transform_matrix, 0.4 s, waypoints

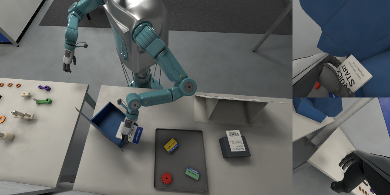R 474 -101 957, 19 -16 -97, 76 65 5, 52, tips 15 13 124, 22 80 125, 4 80 126. L 343 497 932, 1 2 -100, -73 -68 -3, 90, tips 15 5 124, 21 -99 126, 5 -100 125. Base. Camera 332 747 1791, -19 -40 -90, -86 51 -5
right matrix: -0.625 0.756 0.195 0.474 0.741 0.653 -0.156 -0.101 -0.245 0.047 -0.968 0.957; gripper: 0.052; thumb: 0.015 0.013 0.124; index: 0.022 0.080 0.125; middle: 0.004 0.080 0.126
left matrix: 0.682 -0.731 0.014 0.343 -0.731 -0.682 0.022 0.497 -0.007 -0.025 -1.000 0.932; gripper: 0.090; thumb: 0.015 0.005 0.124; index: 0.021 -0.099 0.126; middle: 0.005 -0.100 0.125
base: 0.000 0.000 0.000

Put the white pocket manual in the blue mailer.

right thumb: 0.015 0.014 0.124; index: 0.022 0.081 0.125; middle: 0.004 0.080 0.125
left matrix: 0.335 -0.942 0.025 0.385 -0.942 -0.334 0.010 0.409 -0.001 -0.027 -1.000 0.932; gripper: 0.075; thumb: 0.015 -0.017 0.126; index: 0.020 -0.084 0.128; middle: 0.005 -0.093 0.126
